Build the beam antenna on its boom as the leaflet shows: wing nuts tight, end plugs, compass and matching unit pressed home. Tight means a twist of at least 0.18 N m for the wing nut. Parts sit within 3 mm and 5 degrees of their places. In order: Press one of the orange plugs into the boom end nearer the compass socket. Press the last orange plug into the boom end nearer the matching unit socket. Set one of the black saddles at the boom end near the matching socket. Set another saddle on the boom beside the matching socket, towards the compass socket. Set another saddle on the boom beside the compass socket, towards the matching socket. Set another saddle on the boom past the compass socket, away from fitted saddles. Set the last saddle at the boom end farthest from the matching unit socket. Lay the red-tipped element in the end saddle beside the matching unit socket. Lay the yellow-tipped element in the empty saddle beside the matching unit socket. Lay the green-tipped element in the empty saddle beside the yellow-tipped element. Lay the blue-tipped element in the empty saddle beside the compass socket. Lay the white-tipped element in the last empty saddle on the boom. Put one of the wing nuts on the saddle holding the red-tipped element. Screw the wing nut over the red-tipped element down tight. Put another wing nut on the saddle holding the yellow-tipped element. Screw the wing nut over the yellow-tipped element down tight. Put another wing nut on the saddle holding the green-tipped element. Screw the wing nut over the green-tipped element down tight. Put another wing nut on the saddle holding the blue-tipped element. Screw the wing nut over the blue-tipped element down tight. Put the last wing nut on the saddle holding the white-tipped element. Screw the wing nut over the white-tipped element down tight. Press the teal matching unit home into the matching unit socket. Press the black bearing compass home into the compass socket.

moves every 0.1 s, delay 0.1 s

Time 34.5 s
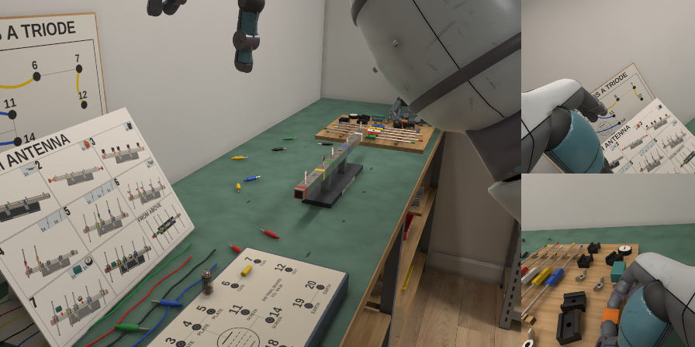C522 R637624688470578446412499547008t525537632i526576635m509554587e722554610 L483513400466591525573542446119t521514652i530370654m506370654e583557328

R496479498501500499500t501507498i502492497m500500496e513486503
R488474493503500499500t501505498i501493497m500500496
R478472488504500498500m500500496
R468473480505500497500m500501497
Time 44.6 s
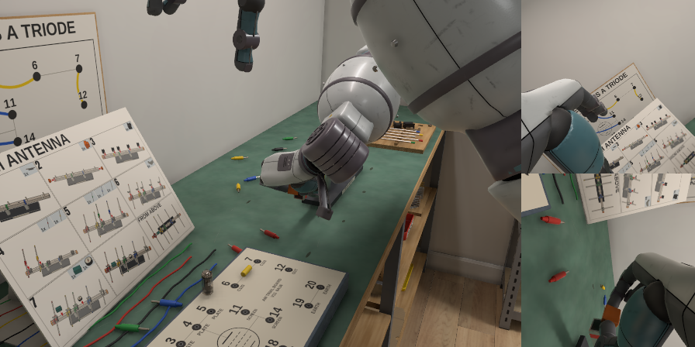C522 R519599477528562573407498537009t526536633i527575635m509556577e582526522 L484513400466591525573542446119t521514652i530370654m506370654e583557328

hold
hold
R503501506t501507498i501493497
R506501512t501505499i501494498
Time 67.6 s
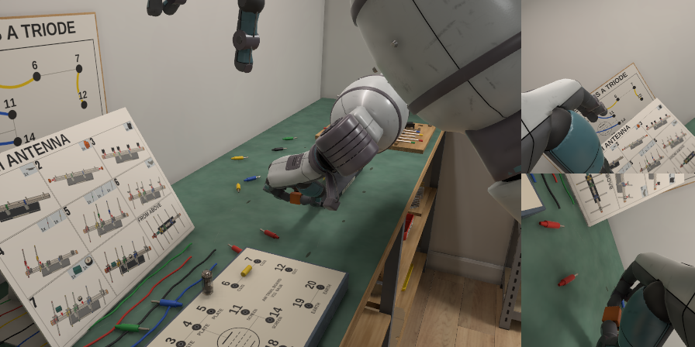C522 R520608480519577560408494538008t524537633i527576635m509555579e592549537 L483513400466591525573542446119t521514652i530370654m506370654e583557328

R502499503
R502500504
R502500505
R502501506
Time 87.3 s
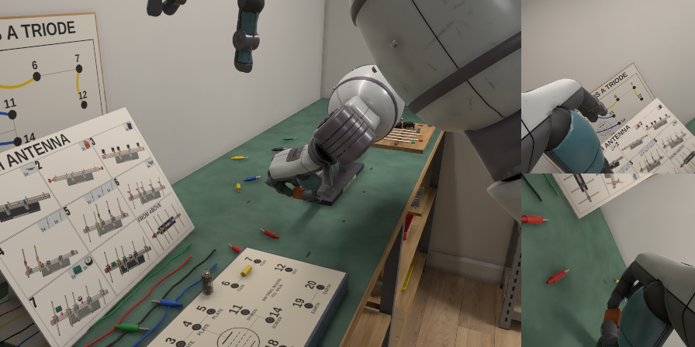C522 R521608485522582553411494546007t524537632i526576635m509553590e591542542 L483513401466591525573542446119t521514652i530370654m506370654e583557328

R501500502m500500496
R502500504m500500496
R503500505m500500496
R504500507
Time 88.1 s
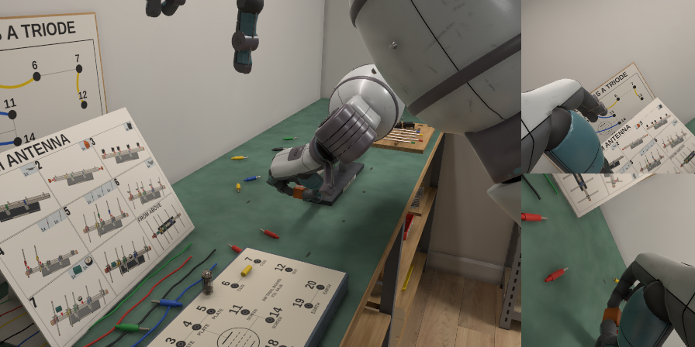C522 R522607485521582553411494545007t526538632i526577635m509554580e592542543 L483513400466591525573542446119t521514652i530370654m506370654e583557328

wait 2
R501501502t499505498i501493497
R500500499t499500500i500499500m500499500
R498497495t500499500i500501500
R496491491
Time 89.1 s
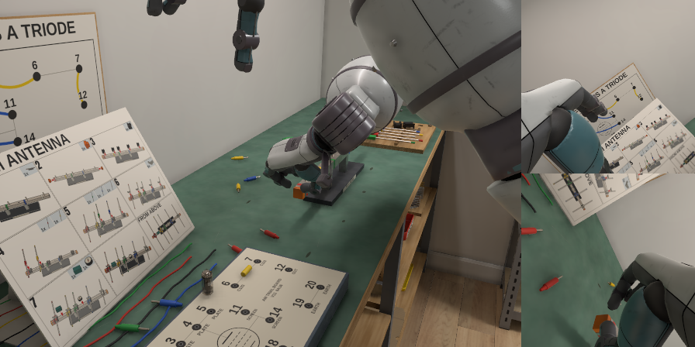C522 R520599482521582553411494546011t525535633i526578636m509555579e589537540 L483513400466591525573542446119t521514652i530370654m506370654e583557328

R501470503t499489502i498512500m500500510e493466505
Rt499493500m500501507e497487502
Rt500498499m500501505
hold
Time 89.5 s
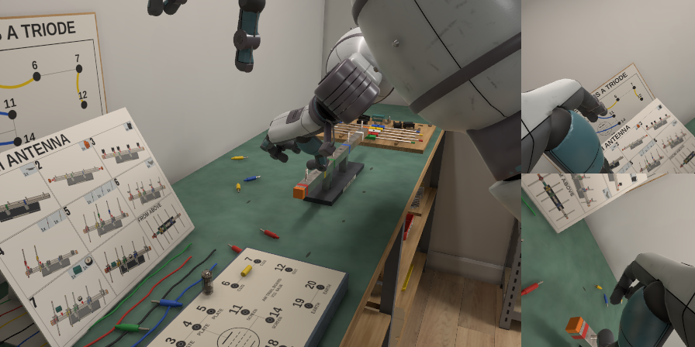C522 R521588482521582553411494546028t524524634i525591636m509554591e586524542 L484513401466591525573542446119t521514652i530370654m506370654e583557328

hold
hold
Rt500499501i500501502
R500500500t500494509i498509511
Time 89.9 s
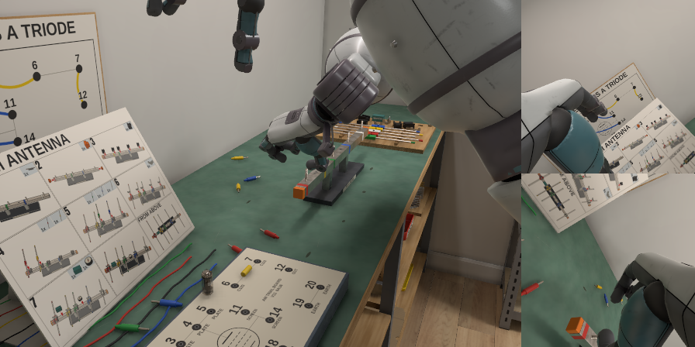C522 R520588482522582553411494546027t524525633i524592636m509554593e586524542 L483513400466591525573542446119t521514652i530370654m506370654e583557328

Rt501480518i497523517
Rt500469517i498530514
Rt500469509i500524506
Rt497481502
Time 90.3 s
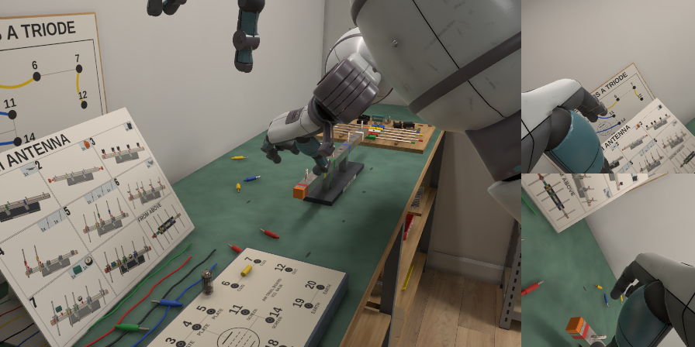C522 R520588482522582553411494546058t525506651i521615653m509554593e586524542 L483513400466591525573542446119t521514652i530370654m506370654e583557328

Ri500506499
Rt498497499
hold
Rt499499500
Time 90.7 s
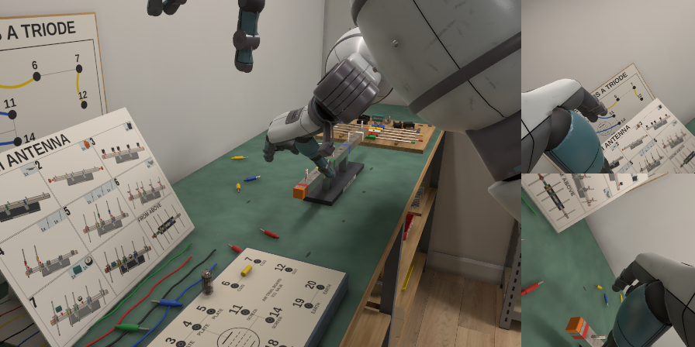C522 R520588482522582553411494546084t522487652i522629653m509554593e586524542 L484513400466591525573542446119t521514652i530370654m506370654e583557328

hold
R500500501t500507502i500492502
R501499509t500510502i500488502
R502497520499500501500t500512501i500487501e506494519
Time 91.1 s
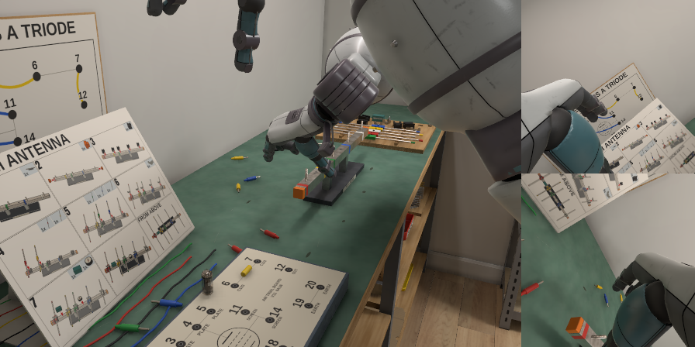C522 R520588482522582553411494546083t521487652i522628653m509554593e586524542 L483513400466591525573542446119t521514652i530370654m506370654e583557328

R504495536497500502500t500511500i500489500e510479535
R506493549496500502500i500490500e516476548
R509493557496500501500i500490500e523483555
R511494559495500501500t500501498i500489500e529491557
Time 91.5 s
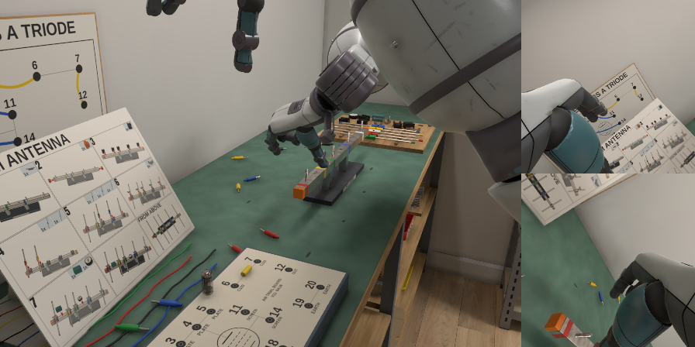C522 R521586495519584551411493546060t522503655i522612654m509554593e590518555 L483513400466591525573542446119t521514652i530370654m506370654e583557328

R511492558495500502500t500504499i500489500e533491556
R513493557496500502500t500508500i500489500e536492553
R515495556496500501500t500510500i500490500e538493550
R516497556496500501500t500511500i500495500e541494548
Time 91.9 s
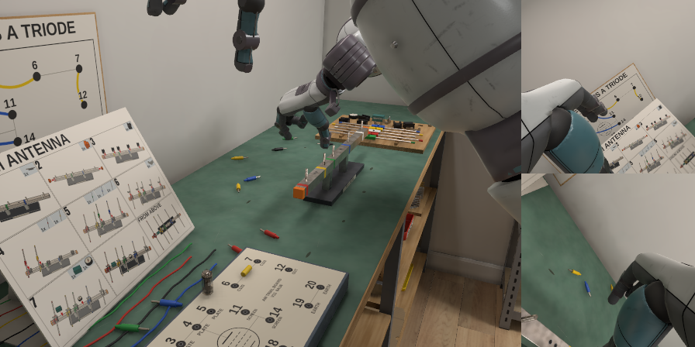C522 R526583519517587546411494545049t522507653i522598655m509554593e603514578 L483513401466591525573542446119t521514652i530370654m506370654e583557328

R517499556496499501500t500511500i500496500e544495546
R518499556496499502500t500511500e547495544
R519499555496500502500t500501500i500497500e549496541
R520500554496500502500t500506499i501490499m500500498e551497538
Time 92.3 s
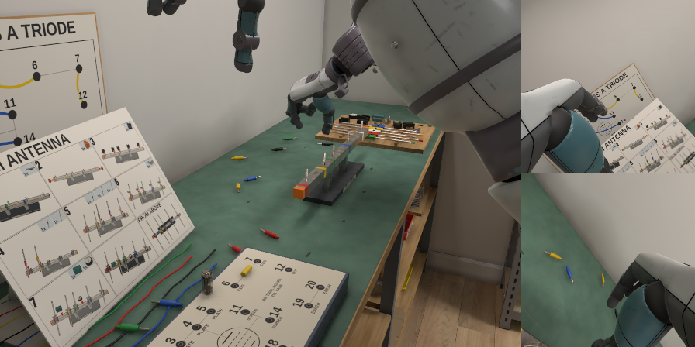C522 R533583542515590541411494545033t522520653i522591655m509554593e621512597 L483513400466591525573542446119t521514652i530370654m506370654e583557328

R521499553495500502500t500501500i500500501m500500501e554503535
R523500554495500501500t500504500i500502500m500500501
R524500554496500501500
R523499553496499502500t500502500e557496525
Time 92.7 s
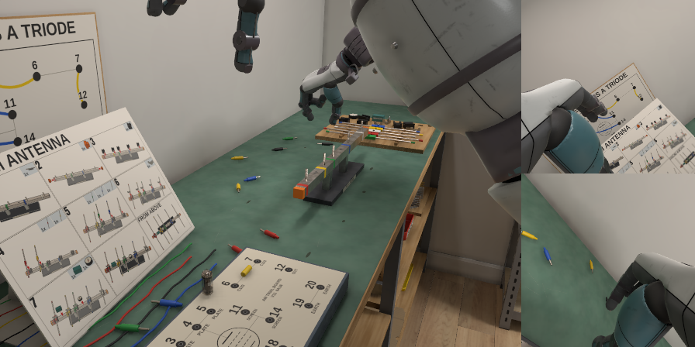C522 R541583564512593535411495545028t522523653i522589655m509554593e643512611 L483513400466591525573542446119t521514652i530370654m506370654e583557328

R524500552496499502500e558495522
R525500552496500502500e557495518
R526500551496500502500e556496515
R525500552495500502500e556495512
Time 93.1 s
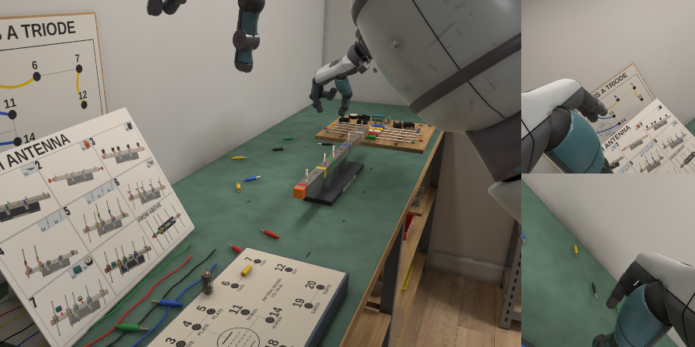C522 R551583586510595530410495544027t522525653i522590654m509554593e667511621 L484513400466591525573542446119t521514652i530370654m506370654e583557328

R526500552495499502500e555496509
R526498552496499502500e553495506
R527501551496500502500e550496504
R526499551496500502500e548494502
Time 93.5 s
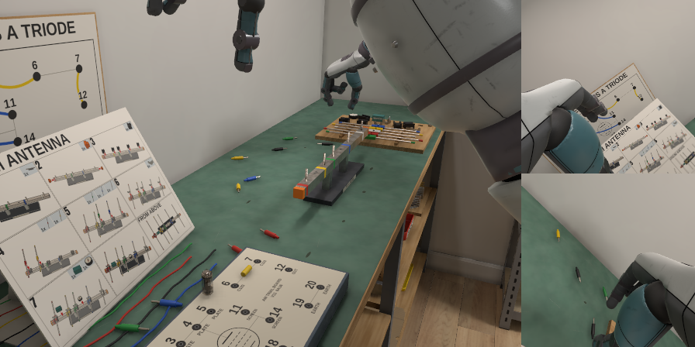C522 R562583607507597524410496544027t522525653i522590654m509554593e689509625 L483513400466591525573542446119t521514652i530370654m506370654e583557328

R527500551495500502500e545495500
R526499551496500502500e541496498
R526501552496500502500e537497497
R526502551496499502500e533496496
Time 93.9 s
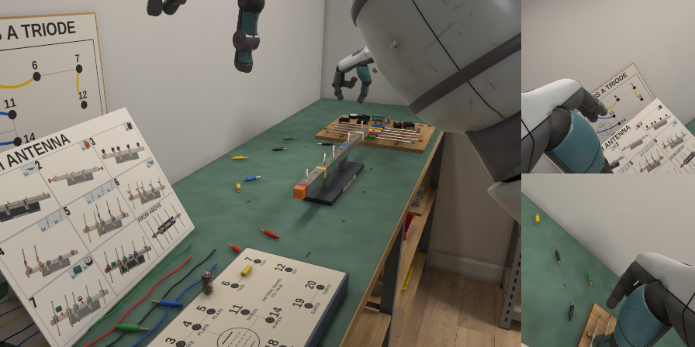C522 R574582631504598518410496544027t522525653i522590654m509554593e711506624 L484513400466591525573542446119t521514652i530370654m506370654e583557328

R526508550495499502500
R524513549496500502500
R522522547496500502500
R521526546496500502500
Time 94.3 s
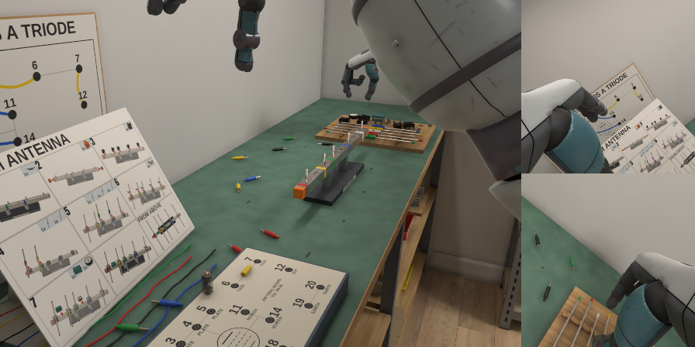C522 R583585649502599512410496543027t522525653i522590654m509554593e719506623 L484513400466591525573542446119t521514652i530370654m506370654e584557328

R521528546496500502500
R521528546496500503500
R519527544496499503500
R518525542497499502500e495504501
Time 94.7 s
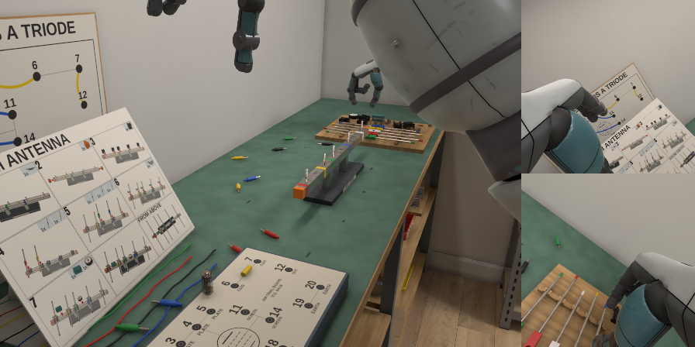C522 R592597668499600506410497543027t522525653i522590654m509554593e722508622 L483513400466591525573542446119t521514652i530370654m506370654e584557328

R513520532498500501500e491503502
R508513522498500501500
R503505510
R502503503
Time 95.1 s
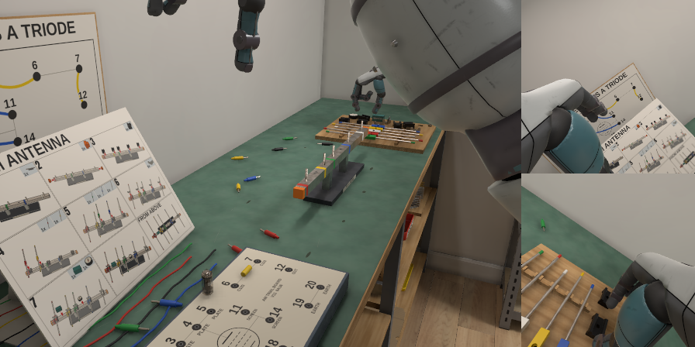C522 R597605681497600502410496543027t522525653i522590654m509554593e719510623 L483512401466591525573542446119t521514652i530370654m506370654e583557328

hold
hold
R498504501
R496510501500501500500
